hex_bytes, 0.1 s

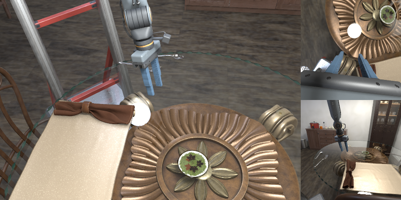R -13 751 776, 17 96 -22, -48 -12 -87, 54. Camera 1603, -3 73 69, 100 4 0

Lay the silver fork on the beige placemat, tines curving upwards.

7317487A37ED7E27D0A25
